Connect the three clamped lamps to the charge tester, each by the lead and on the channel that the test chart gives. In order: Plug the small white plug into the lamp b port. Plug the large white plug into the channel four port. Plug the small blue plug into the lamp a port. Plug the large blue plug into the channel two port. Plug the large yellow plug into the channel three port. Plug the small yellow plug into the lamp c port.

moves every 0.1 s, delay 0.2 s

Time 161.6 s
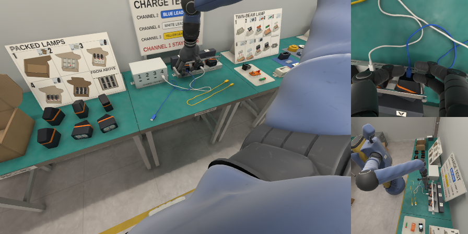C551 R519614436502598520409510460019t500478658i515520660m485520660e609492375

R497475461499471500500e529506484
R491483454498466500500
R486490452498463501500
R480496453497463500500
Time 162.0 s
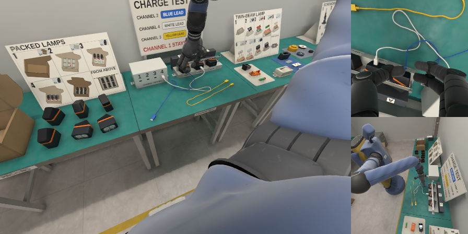C551 R520603425496598519424510436019t500478658i515520660m485520660e619491368

R477500454497463500500
R473503455497463500500
R472504456497464500500e489497506
R470505456497463499500e482494510
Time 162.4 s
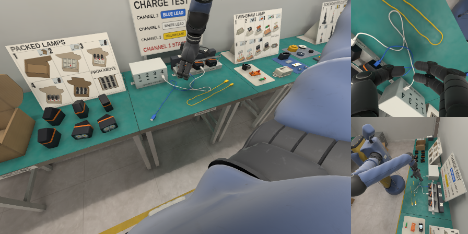C551 R512601406488599512468508406019t500479658i515519660m485520660e622490365

R469505458498463499500
R467506460498463500500
R465507460497463500500
R465507461497464499500
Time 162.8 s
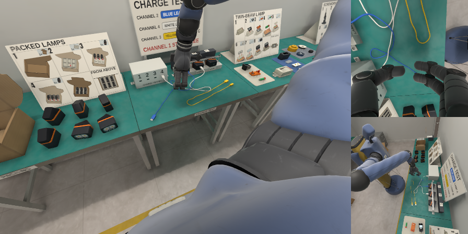C551 R500603388486599503519506402019t500479658i515519660m485520660e614485368

R465508461498463499500e454487515
R466508463498463500500
R468508467498463500500
R473507473499467499500
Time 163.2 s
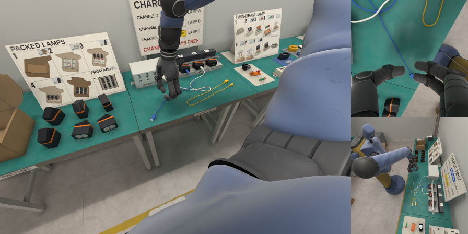C551 R486606372490599494567502425019t500479658i515519660m485520660e595477374

R478506479499473499500e467506515
R486504486499483500500e485518517
R494502493499492501500e498515511
hold
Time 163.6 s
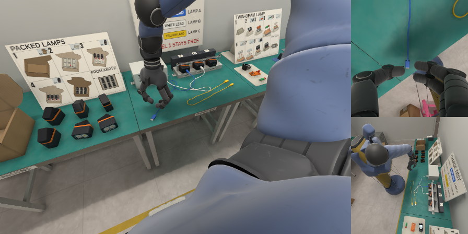C551 R475609361496599490593500464019t500479658i515519660m485520660e576472378

hold
hold
hold
R500511500500501500500t500498500i500502500m500502500
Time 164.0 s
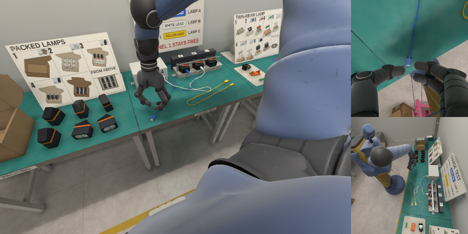C551 R474610359496599488596500471019t500479658i515519660m485520660e574476380

R500523501
R500529502500501500500t500499500
R499528501500501500500
R499523500e493517511
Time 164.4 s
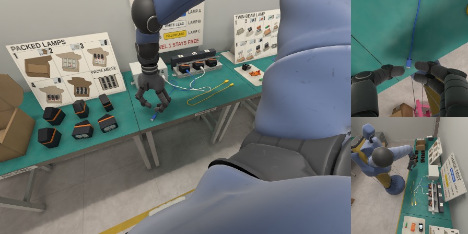C551 R474615360496599488595500470021t500477659i515521660m485521660e573478382

R500518499501501500500e495516510
R500512499e498511507
R500508498
hold
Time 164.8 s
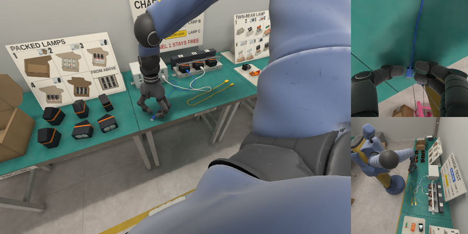C551 R473626361496599488595500469022t500477659i515521660m485522660e569484386

R500501499
hold
Ri500501502
Rt500505500i500498502m500496500
Ri500497501
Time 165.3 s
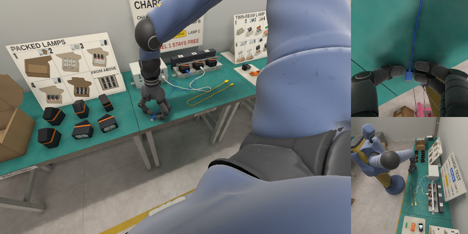C551 R474628361496599489595500468022t500477658i515521659m485522660e568485387

Rt500505500m500495500
Rt500503500i500496501m500495500
Rt500503500m500495500
Rt500503500i500497501m500495500
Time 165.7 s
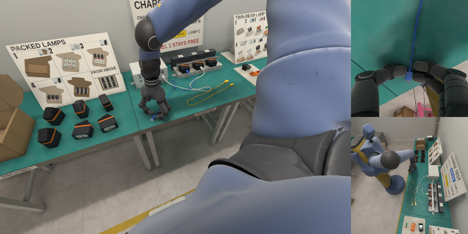C551 R474628361496599489595500468013t500482658i515518658m485517660e568485387

Rt500498500i500497502m500501500
Ri500497502
Ri500497501
Ri500496501
hold
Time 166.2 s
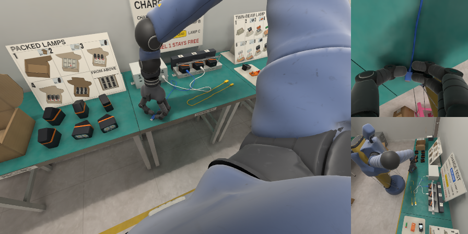C551 R474628361496599489595500468010t500482658i515514659m485516660e568485387

Ri500497501
Ri500497501
Ri500497501
Ri500497501
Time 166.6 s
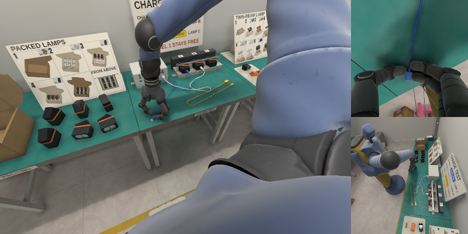C551 R474628361496599489595500468009t500482658i515510659m485516660e568485387

Ri500497501
Ri500497501
Ri500497501
Ri500497501
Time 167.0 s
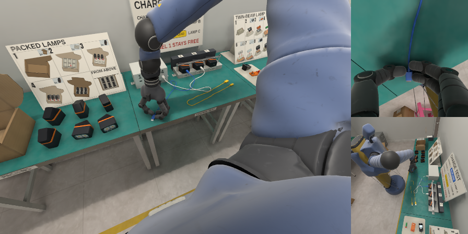C551 R474628361496599489595500468008t500481658i515507659m485516660e568485387

Rt500502500i500501501m500499500
Rt500504499i500501500m500498499
Ri500499500m500497499
Rt500504499i500499500
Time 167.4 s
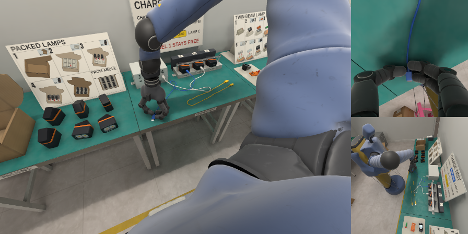C551 R474628361496599489595500468007t500481658i515505659m485516660e568485387

Rm500496499
Rt500504498i500498500m500496498
R500496498t500505498m500495498
R500492499500501500500
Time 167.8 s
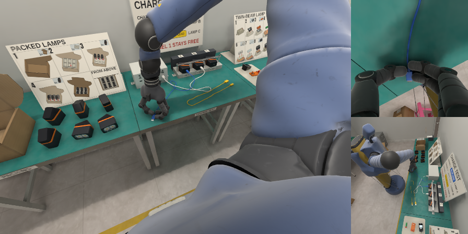C551 R474628361496599489595500468006t500483658i515506659m485516660e568485387

R499486500500503500500i500497499
R499481500500507500500t500503498i500498499m500497499
R500479502500517500500t500503499
R500480504500527501500e523501494
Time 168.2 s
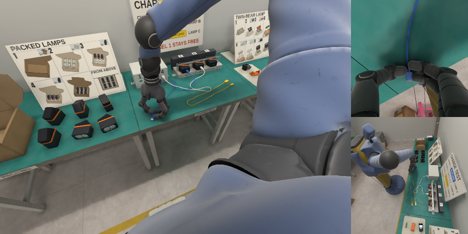C551 R474625361496599489594500467005t500484659i515506660m485516660e569484386

R500482507500532501500e525505496
R500483509500534501500t500504498i500498499m500496499e522504496
R499484512500534500500i500497499e518502496
R499486513500533500500t500505497m500495498
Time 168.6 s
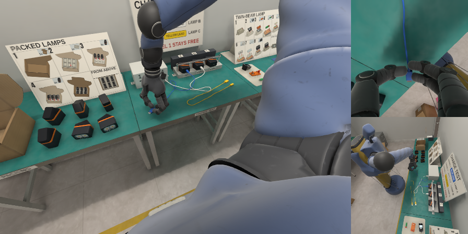C551 R474617363491599491578501437005t500483659i515506660m485516660e577482383

R499489515501533500500i500496499
R499491516501534501500t500506496i500496498m500494497
R498494516501534501500t500506497e507504500
R498496517501533500500e503505503
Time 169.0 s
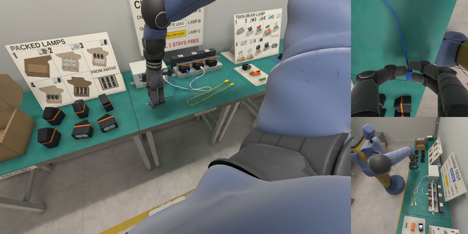C551 R473612369487599496539501408005t500483659i515505660m485516661e583482381

R498498517501533500500
R498499518501534500500
R498501518502534500500
R497502517502533500500e489502504
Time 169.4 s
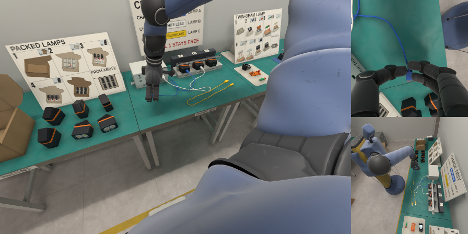C551 R473610377486599503491502400004t500484659i515505660m485515661e584482381

R496504516502533500500e487504506
R496505516501533500500e485503506
R497507516502534500500e481502507
R496507516502533500500e479501506
